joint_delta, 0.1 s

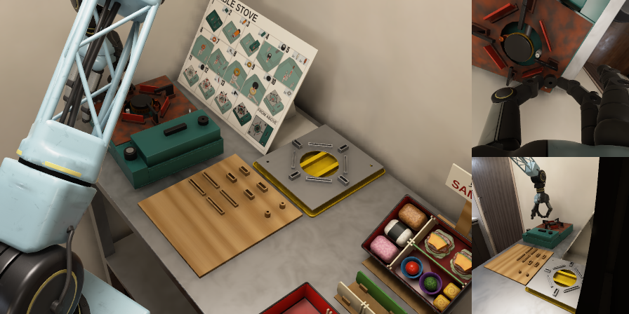R joints -7 51 44 94 -41 48 -112, 645 450 146, 3 8 -100, -100 3 -2, 21, tips 0 -23 175, 30 94 176, 0 21 177, -30 95 176. Torso joints 590. Camera -116 -457 969, 61 41 -68, 56 -83 1

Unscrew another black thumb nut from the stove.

R511452460563524457654485t500508498i500500500m500489496r500500500 T499
